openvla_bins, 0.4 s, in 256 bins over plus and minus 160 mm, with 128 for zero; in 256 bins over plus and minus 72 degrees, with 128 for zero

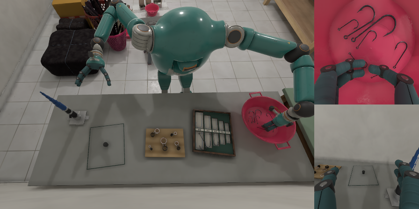R -317 -108 702, 4 95 -30, -99 0 -12, 126, tips 0 -75 146, 12 74 147, -12 74 147. L 648 127 826, -1 45 89, 87 -44 23, 6, tips 0 12 130, 12 -11 131, -12 -11 131. Base. Camera 1567, -1 -44 -90

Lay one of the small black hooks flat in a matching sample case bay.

128 128 128 128 128 128 255 128 128 128 128 128 128 128 128 128 125 134 116 128 116 104 12 128 128 128 128 128 128 128 128 128 128 128 128
